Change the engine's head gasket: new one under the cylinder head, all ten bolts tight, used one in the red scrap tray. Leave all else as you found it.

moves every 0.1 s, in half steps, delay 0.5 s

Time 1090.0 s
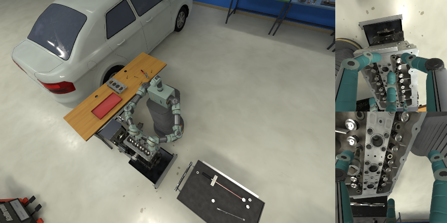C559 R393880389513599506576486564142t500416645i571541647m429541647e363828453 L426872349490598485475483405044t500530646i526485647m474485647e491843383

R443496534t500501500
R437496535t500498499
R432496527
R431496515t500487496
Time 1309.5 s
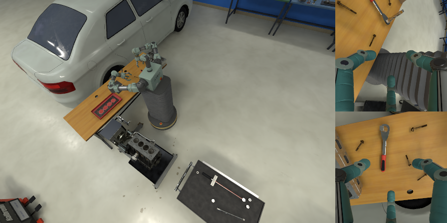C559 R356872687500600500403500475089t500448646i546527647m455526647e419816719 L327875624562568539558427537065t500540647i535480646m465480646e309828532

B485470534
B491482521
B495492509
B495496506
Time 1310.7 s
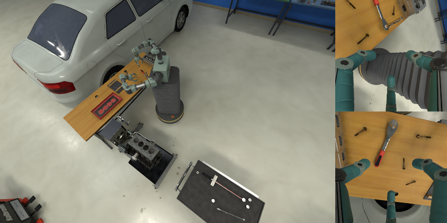C559 R355873689501600501415501447089t500448646i546527647m455526647e409816737 L345876620548568556543427552065t500540647i535480646m465480646e354828527

B448461556
B445458560
B442456564
B440454566
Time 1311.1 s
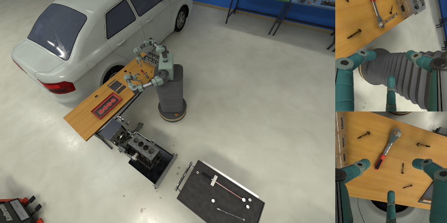C559 R364873687500600500421500438089t500448646i546527647m455526647e411816740 L362875617541568561538427557065t500540647i535480646m465480646e384828525

B438453568
B437452568
B437452569
B437452569
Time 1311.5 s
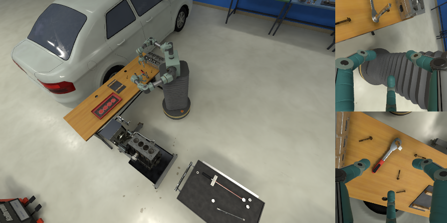C559 R372873684500600501431501428089t500448646i546527647m455526647e412816743 L380876615532568566530427561065t500540647i535480646m465480646e410828526

B438453568
B439455566
B442456563
B445458560
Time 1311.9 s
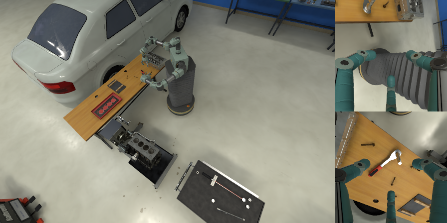C559 R387873683500600501447501415089t500448646i546527647m455526647e413816749 L408875617518568571517427566065t500540647i535480646m465480646e462828538

B448461557
B451464553
B455467548
B460471542
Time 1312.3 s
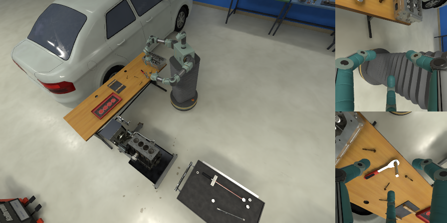C559 R399873684500600500464500407089t500448646i546527647m455526647e413816754 L433875623504568573504427568065t500540647i535480646m465480646e500828555

B466476537
B471480531
B477484525
B483488518
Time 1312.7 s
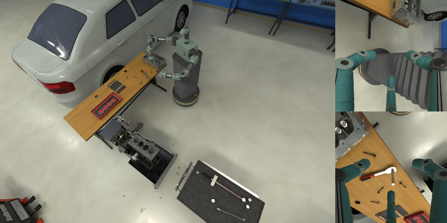C559 R409873687500600500478500402089t500448646i546527647m455526647e412816758 L452875632493568573493427568065t500540647i535480646m465480646e527828574

B490492511
B495496505
B494496506
B487492513
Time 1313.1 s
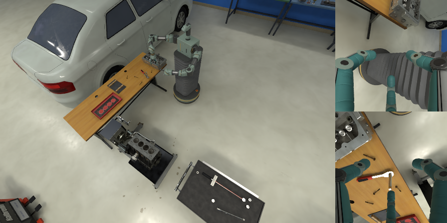C559 R415873690500600500487500401089t500448646i546527647m455526647e412816759 L462875639486568572487427567065t500540647i535480646m465480646e540828585

B476486524
B467480533
B458474541
B452468548
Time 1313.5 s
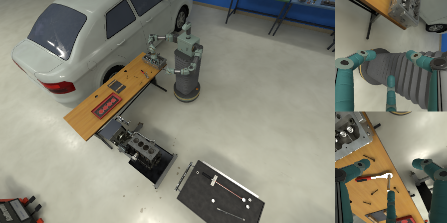C559 R417873691500600500491500400089t500448646i546527647m455526647e411816760 L466875642484568571485427567065t500540647i535480646m465480646e546828591

B446464554
B443462559
B440460561
B439459562
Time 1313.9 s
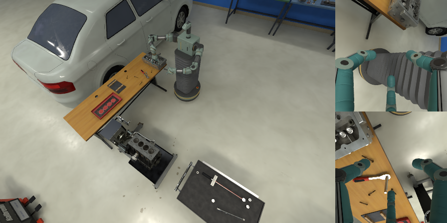C559 R421873691500600501497501400089t500448646i546527647m455526647e411816763 L473876645480568571481427565065t500540647i535480646m465480646e556828600

B439459562
B441461560
B445464556
B451468550
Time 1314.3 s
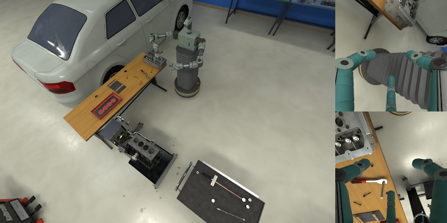C559 R431873699500600500511500401089t500448646i546527647m455526647e411816767 L489875660470568567472427562065t500540647i535480646m465480646e577828627

B458472543
B465477535
B474484526
B483490517
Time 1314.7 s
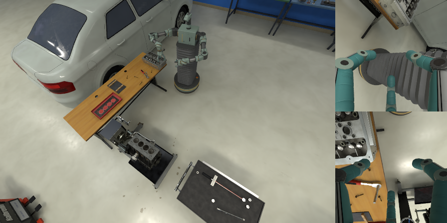C559 R441873708500600500528500404089t500448646i546527647m455526647e409816771 L505875680459568560462427557065t500540647i535480646m465480646e597828662

B492495507
B496494503
B496487504
B491477509
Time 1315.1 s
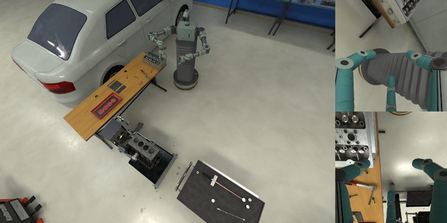C559 R446873715500600500539500408089t500448646i546527647m455526647e408816774 L513875696452568555455427551065t500540647i535480646m465480646e607828689

B487467512
B482458515
B480450517
B477444520
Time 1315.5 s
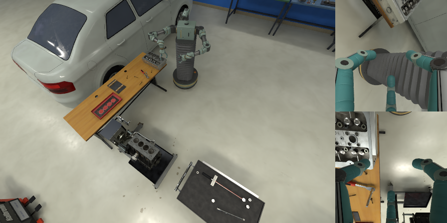C559 R448873717500600500542500409089t500448646i546527647m455526647e407816774 L515875700450568553454427550065t500540647i535480646m465480646e609828696

B476439522
B474435524
B474433524
B473432525
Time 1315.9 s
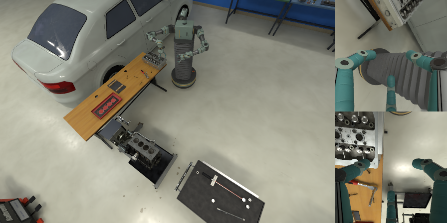C559 R441873721499600500545501411089t500448646i546527647m455526647e398816779 L508875706448568552452427548065t500540647i535480646m465480646e602828705

B473433524
B474435523
B476439522
B478444520
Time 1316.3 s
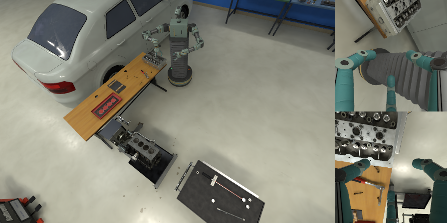C559 R425873730500600500550500414089t500448646i546527647m455526647e379816784 L494876719445568549449427545065t500540647i535480646m465480646e587828724

B480451518
B483459515
B486468512
B490477508
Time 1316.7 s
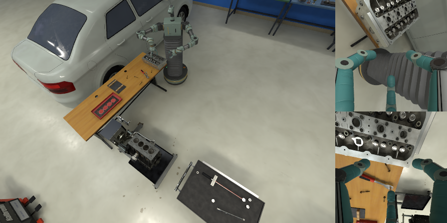C559 R406873739500600500556500417089t500448646i546527647m455526647e358816790 L476875732442568545446427542065t500540647i535480646m465480646e570828743

B494486505
hold
hold
hold
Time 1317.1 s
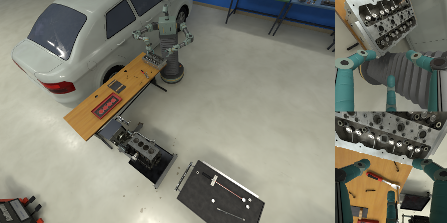C559 R391873745500600500560500420089t500448646i546527647m455526647e339816793 L461875742440568542444427539065t500540647i535480646m465480646e553828759

hold
hold
hold
hold
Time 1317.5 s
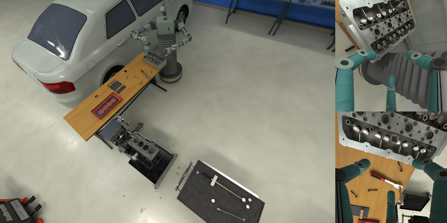C559 R388873747500600500561500421089t500448646i546527647m455526647e337816793 L458875744440568541443427538065t500540647i535480646m465480646e551828762

hold
hold
hold
hold
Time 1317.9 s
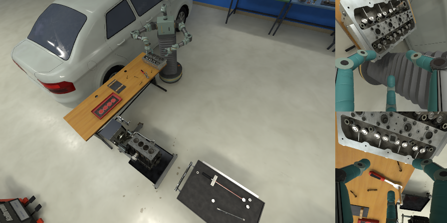C559 R388873746500600500561500421089t500448646i546527647m455526647e336816794 L458875744439568541444427538065t500540647i535480646m465480646e551828762

hold
R485502510504516500500t500492500i506504500m493504500 L506530503t500508500i507497500m493496500
R469508515508530501500t500485500i513507500m487507500 L513562505
R456514519512544501500 L519590504i506497500
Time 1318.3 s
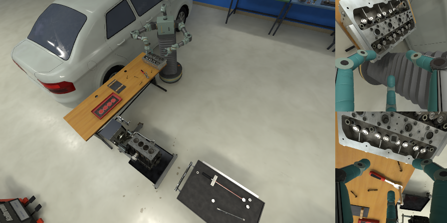C559 R388873746500600500561500421089t500448646i546527647m455526647e336816794 L458875744440568541444427538065t500540647i535480646m465480646e551828762

R454516521512544501500 L519594504
R456514521512546501500 L519594504
R454514521512546501500 L515592507
R456514521512546503500 L507578509
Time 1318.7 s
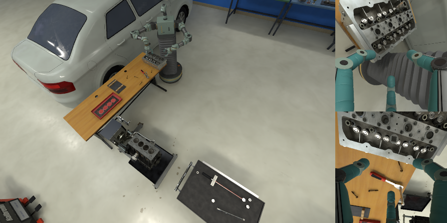C559 R387873747500600501558501419097t500443647i548528647m451528647e336816794 L458878744440568541444427538071t500544647i538478647m462478647e551829762

R454514521512546503500 L499562510
R456514521512544503500 L493550509
R454514521512546501500 L493548509
R454514521512544501500 L493548509
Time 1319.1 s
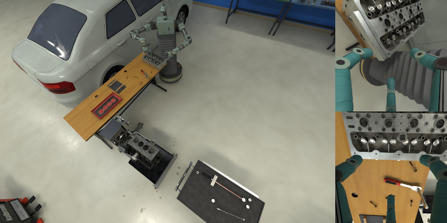C559 R379876750501600509534508406118t500433646i558533647m442533647e333816799 L461895744439568541444427538080t500548647i541476646m458476646e551839763

R454514521512546501500 L493544509
R454512521512544501500 L495530507
R454514523512546501500
R454514523512544501500
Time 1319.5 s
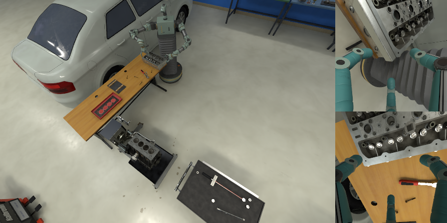C559 R371879754503599516508515401118t500433646i558533647m442533647e330816803 L461906746439568541444427538080t500548647i542476646m458476646e549846765

R456516523512546501500
R454514521512544503500
R454514521512546503500
R454514521512544501500
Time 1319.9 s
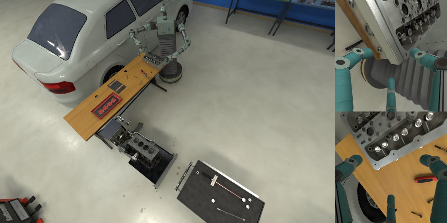C559 R362882757508597522481523405118t500433646i558533647m442533647e327817808 L459913747440568541444427538080t500548647i542476646m458476646e547852766

R456518521512542501500
R469534515515530494500
R485552508519516490500
R500566502521504486500
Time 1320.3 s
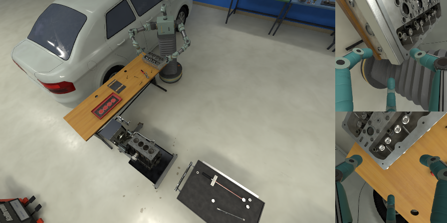C559 R354885761514596526456529415118t500433646i558533647m442533647e325818812 L459914747440568541444427538080t500548647i542476646m458476646e547852766

R504572500520500484500 L502498502
R504572502518498484500
R502572504518500484500
R500562504517500486500
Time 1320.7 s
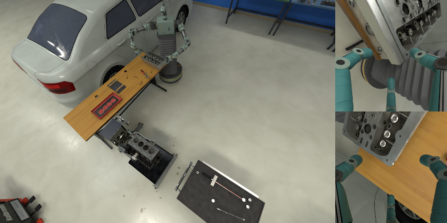C559 R347891764523592531438539432118t500433646i558533647m442533647e324820814 L459913747440568541444427538080t500548647i542476646m458476646e547852766

R502550504515500488500
R502542504511500491500
R505538506511500491500
R505540506511500491500
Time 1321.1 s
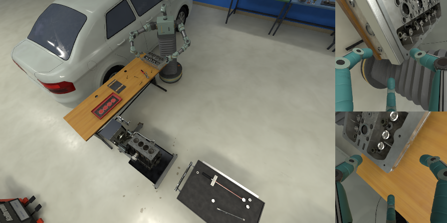C559 R348904764532585542443553437118t500433646i558533647m442533647e329827805 L459914747440568541444427538080t500548647i542476646m458476646e547852766

R505538506511500491500
R504526504
hold
hold
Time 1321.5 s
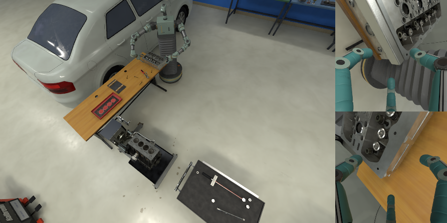C559 R348913765538578549447562442118t500433646i558533647m442533647e334834799 L459914747440568541444427538080t500548647i542476646m458476646e547852766

R502496504
hold
hold
hold
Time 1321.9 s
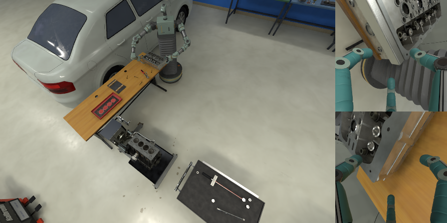C559 R348918765541574553450567446118t500433646i558533647m442533647e338840795 L459914747440568541444427538080t500548647i542476646m458476646e547852766

R504496502
R506496501
hold
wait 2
R506508515 L491510509
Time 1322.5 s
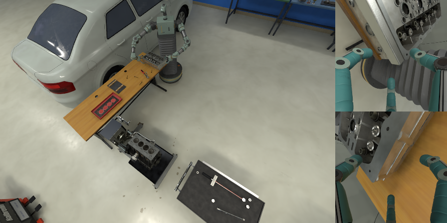C559 R348918765541574553449567445118t500433646i558533647m442533647e338840795 L459914747440568541444427538080t500548647i542476646m458476646e547852766

R509518525e494520517 L480520516
R513528533 L472530523
R515526529 L472528521
R516524522 L476526521
R516520518 L482522516500500500500
